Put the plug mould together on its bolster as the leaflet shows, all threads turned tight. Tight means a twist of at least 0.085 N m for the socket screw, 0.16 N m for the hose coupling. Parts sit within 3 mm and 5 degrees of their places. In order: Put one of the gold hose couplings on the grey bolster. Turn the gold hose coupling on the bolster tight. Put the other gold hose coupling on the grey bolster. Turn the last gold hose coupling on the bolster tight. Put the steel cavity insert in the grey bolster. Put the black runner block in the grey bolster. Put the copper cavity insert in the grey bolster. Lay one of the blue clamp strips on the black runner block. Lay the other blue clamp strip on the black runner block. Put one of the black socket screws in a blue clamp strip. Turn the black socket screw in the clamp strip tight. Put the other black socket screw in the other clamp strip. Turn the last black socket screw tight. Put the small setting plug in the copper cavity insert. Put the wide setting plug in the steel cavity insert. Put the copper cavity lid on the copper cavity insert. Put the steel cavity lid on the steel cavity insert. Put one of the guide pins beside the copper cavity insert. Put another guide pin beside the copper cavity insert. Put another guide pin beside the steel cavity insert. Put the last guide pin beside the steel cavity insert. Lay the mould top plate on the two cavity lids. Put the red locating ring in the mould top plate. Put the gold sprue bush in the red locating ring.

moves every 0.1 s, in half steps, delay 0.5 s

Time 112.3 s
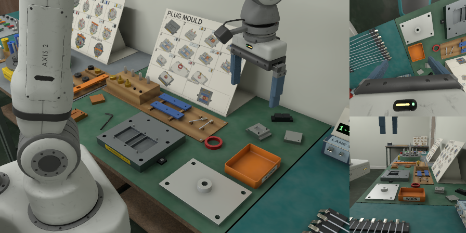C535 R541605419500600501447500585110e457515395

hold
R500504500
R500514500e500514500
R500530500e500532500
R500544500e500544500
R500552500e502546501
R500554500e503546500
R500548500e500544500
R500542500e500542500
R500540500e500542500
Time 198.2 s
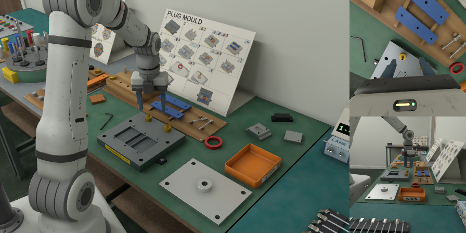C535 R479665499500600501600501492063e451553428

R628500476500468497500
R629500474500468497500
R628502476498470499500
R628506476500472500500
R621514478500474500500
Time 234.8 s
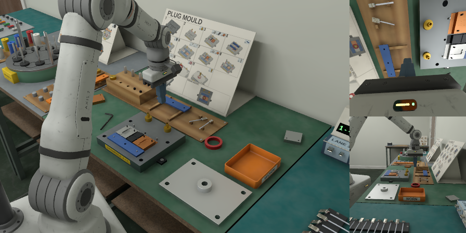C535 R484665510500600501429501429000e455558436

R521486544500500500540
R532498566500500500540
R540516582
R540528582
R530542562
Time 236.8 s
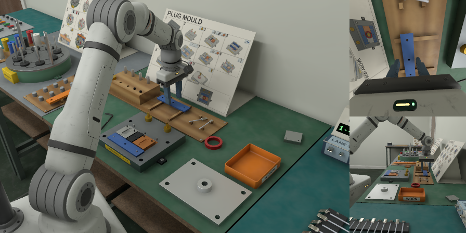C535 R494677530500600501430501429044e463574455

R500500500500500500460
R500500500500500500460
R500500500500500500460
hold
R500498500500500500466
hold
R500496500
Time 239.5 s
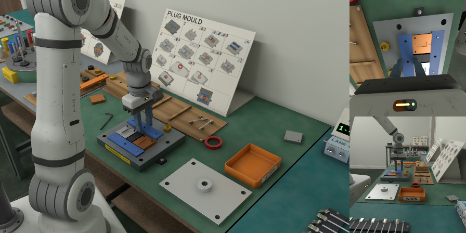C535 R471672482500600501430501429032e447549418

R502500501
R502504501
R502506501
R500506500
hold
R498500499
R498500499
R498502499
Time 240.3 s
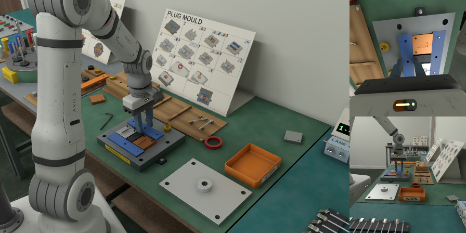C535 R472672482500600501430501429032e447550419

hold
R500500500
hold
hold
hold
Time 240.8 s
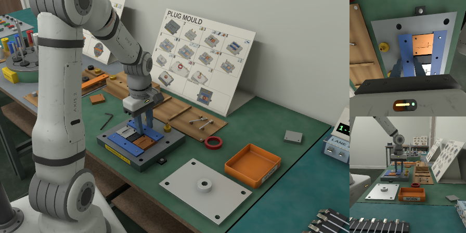C535 R471673482500600501430501429032e447550420

hold
R500500500500500500510
R500500500500500500508
hold
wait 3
R499484502500500500481
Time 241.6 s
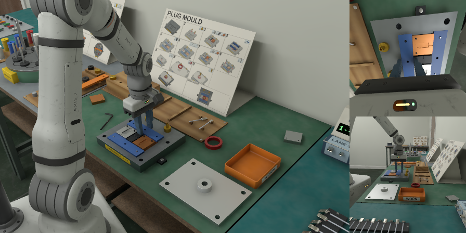C535 R471674482500600501430501429034e448550420

R499466512500498500500
R495452539500494500500
R492450572500490500500
R487462601500486500500
R485478617500484500500
R484490625500482500500
R484496625502482501500
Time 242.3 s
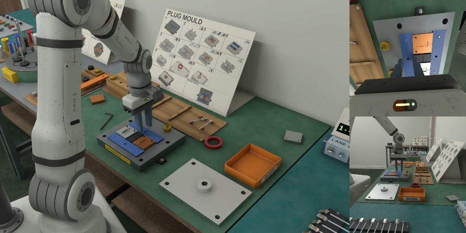C535 R471671483500600501430501429022e447549419

R484500625502484501500
R483504619502486501500
R487510601502488501500
R490516578502490501500
R494522546
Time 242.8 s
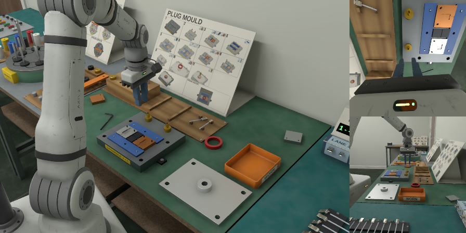C535 R468662508500600500440500420021e447555432

R497524520
R499514504
R500506500
hold
hold
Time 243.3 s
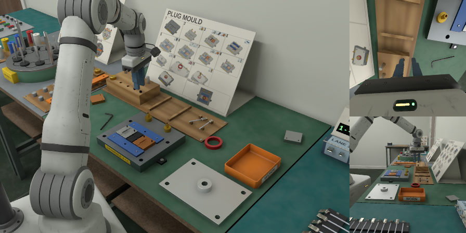C535 R464664536499600500450500413021e448568453

R503508500
R503516502
R503520502
R502516501
hold
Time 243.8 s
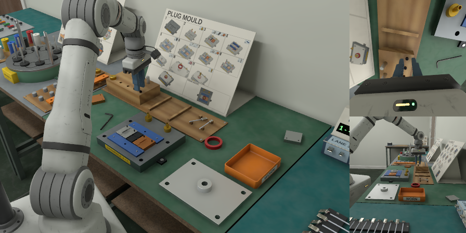C535 R463667539499600501450500413021e448570455

R500502500
hold
hold
R500500500500500500479
hold
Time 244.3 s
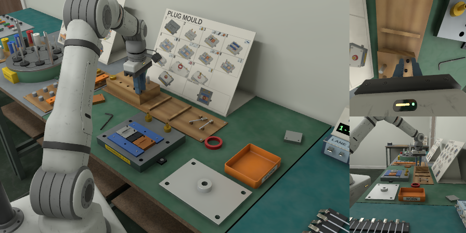C535 R464671539499600501450500413021e449572457

hold
hold
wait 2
R498490499500498500500
R498474499
R497464478501486498500
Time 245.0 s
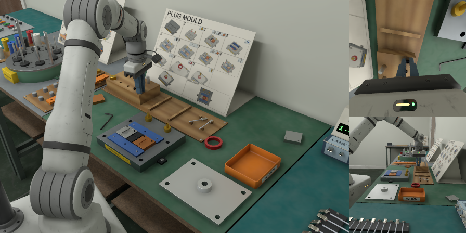C535 R464671539499600501450500413009e449572457

R494466439500468500500
R491474404498448499500
R487486383498430499500
R486496372498418499500
R485500369499412502500
R487500371499410502500
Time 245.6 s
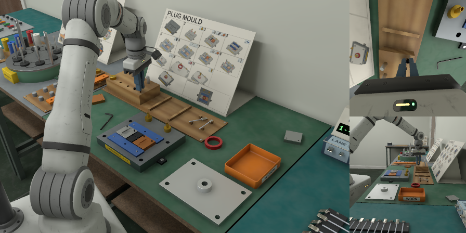C535 R464667538499600501454501411009e448569454

R487500371498410499500
R487498371498412499500
R487500373498416499500
R489508387499428502500
R490520409499446502500
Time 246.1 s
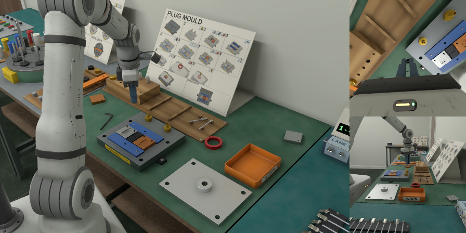C535 R461664508500600501515501401009e445554432

R494528439498464499500
R496530469498480499500
R497522490500490500500
hold
R500502500500500500500
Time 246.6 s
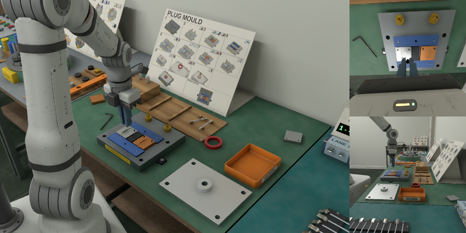C535 R458665476500600501579501438009e440546407

hold
hold
R502498501
hold
R500504500
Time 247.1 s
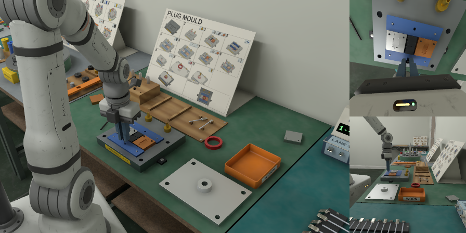C535 R457671467500600501589500454009e439546404

R501510498
R501512498
R500510500
R498506499
hold
R500500500
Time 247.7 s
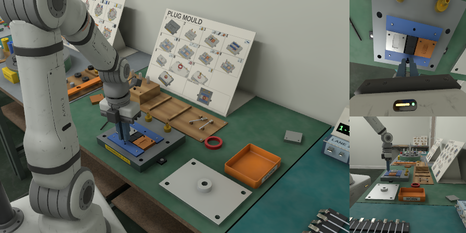C535 R457671467500600501589500453009e440546404

hold
hold
hold
R500504500
R500506500
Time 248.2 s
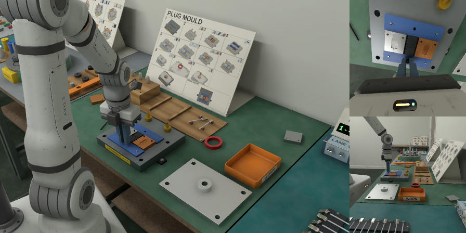C535 R457673467500600501589500453009e440546406

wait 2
R501500498500544500500
R501500498500586500500
R501500498500606500500
R501500498500608500500
R501500498500610500500
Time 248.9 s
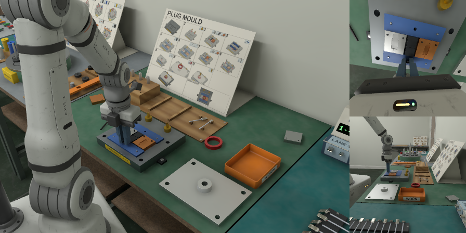C535 R457674467500600501589500453009e440546407

R501500498500610500500
R500500500500610500500
R500500500500608500500
R500500500500608500500
R500500500500608500500
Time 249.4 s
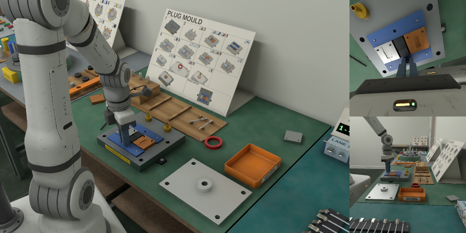C535 R457674467500600501539501408009e440546407

R500500500500608500500
R500500500500608500500
R500500500500610500500
R500500500500610500500
R500500500500608500500
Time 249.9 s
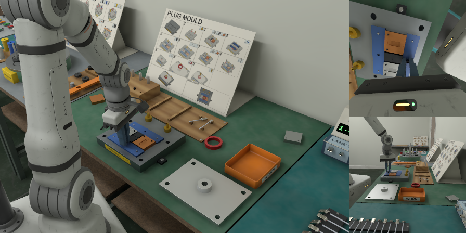C535 R457674467500600501446501416009e440546407

R500500500500608500500
R500500500500608500500
R500500500500608500500
R500500500500608500500
R500500500501610498500
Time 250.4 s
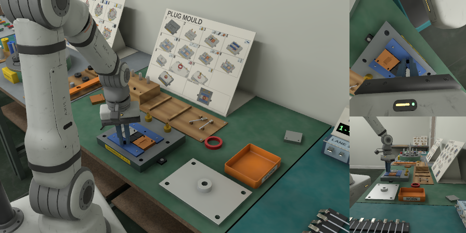C535 R457674467500600500400500498009e440546407

R500500500501610498500
R500500500500608500500
R502500501502608501500
R502500501502608501500
R502500501501608498500
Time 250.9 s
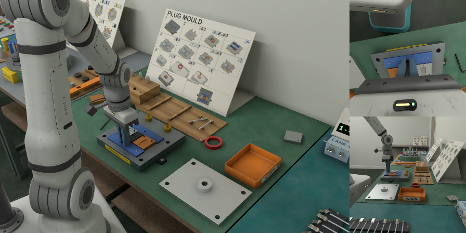C535 R457674467500600500450500587009e440546407

R502500501500608500500
R500500500500610500500
R501500498500610500500
R501500498501608498500
R501500498500602500500
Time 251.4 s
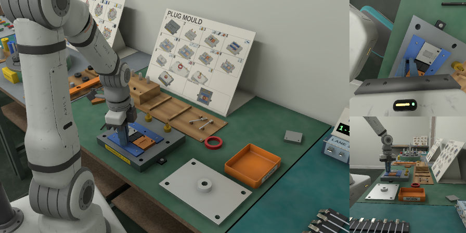C535 R457674467499600501535500594009e440546407

R501500498500566500500
hold
hold
R501500498498500499500
hold
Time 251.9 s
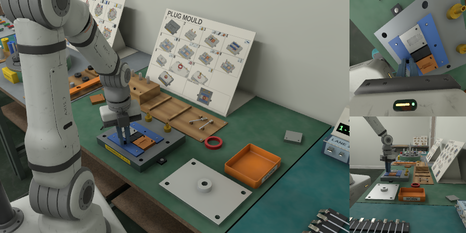C535 R457674467500600501597500523009e440546407

hold
R501500498500498500510
R501500498500498500506
hold
hold
